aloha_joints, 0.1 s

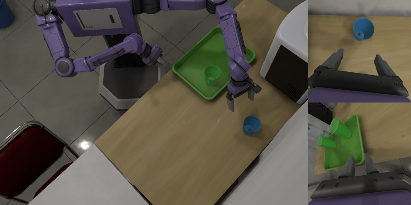R joints 63 -10 90 102 15 73 60, 281 301 95, 21 70 -68, 61 -64 -47, 31. L joints 121 89 61 84 61 81 4, 512 624 140, 39 13 -91, 51 -86 9, 94. Torso joints 654. Camera 1024 389 1432, -38 -11 -92, 0 99 -11
[2.105, 1.561, 1.063, 1.467, 1.071, 1.409, 0.073, 1.00, 1.096, -0.172, 1.578, 1.773, 0.260, 1.274, 1.053, 0.33, 0.654]

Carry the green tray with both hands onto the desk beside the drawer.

[2.143, 1.793, 1.158, 1.734, 0.947, 1.641, 0.062, 1.00, 1.059, -0.183, 1.550, 1.723, 0.241, 1.225, 1.059, 0.34, 0.654]
